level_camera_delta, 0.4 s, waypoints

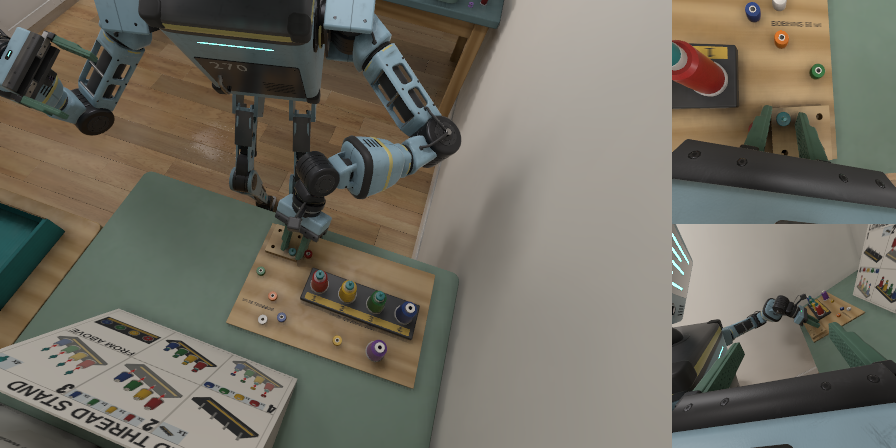R -459 464 523, 93 11 -34, -36 36 -86, 110. L -60 739 320, -26 87 -41, -84 0 54, 32. Base. Camera 778, 5 88 47, 100 -6 0

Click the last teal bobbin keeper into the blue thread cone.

R500500500 L500500500500500500468 B500500500
